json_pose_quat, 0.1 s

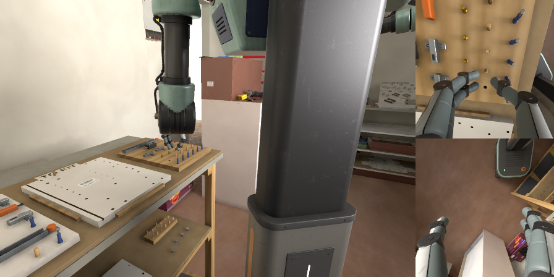R 351 -381 279, 0 0 -100, 0 100 0, 126, tips 0 -75 146, 12 74 147, -12 74 147. L 431 253 83, 11 3 -99, -61 -79 -9, 19, tips 0 19 146, 12 -17 147, -12 -18 147. Base. Camera -498 266 393, 94 -16 -29, -17 -99 0
{"right": {"position": [0.351, -0.381, 0.279], "rotation": [0.001, 0.000, -1.000, -0.001], "gripper": 0.126, "thumb": [0.000, -0.075, 0.146], "index": [0.012, 0.074, 0.147], "middle": [-0.012, 0.074, 0.147]}, "left": {"position": [0.431, 0.253, 0.083], "rotation": [0.031, -0.945, 0.323, -0.047], "gripper": 0.019, "thumb": [0.000, 0.019, 0.146], "index": [0.012, -0.017, 0.147], "middle": [-0.012, -0.018, 0.147]}, "base": [0.000, 0.000, 0.000]}

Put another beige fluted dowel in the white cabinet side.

{"right": {"rotation": [0.001, 0.000, -1.000, 0.000]}, "left": {"position": [0.431, 0.253, 0.063], "rotation": [0.030, -0.945, 0.324, -0.047], "thumb": [0.000, 0.019, 0.145], "index": [0.012, -0.018, 0.147], "middle": [-0.012, -0.017, 0.146]}}
